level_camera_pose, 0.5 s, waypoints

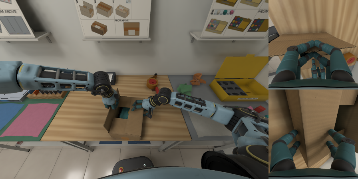R 34 553 299, -54 84 9, -83 -55 13, 79, tips 18 -48 131, 19 47 131, -19 46 132, -19 -47 131. L -123 468 294, 3 98 17, 16 -17 97, 0, tips 19 9 129, 19 -2 127, -19 -5 128, -19 6 128. Base. Head -9 49. Camera 645, 0 75 66, 100 0 0
R509638325446584509417445513079t500500500i500500500m500500500r500500500 L469617323503598517516483597000t500500500i500500500m500500500r500500500 B500500500 E500500

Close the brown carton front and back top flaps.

R509639325447584509417446513080t500499500i500501500m500502500r500499500 L469615324503598520516479596002t499503502i500492504m500495503r500505503
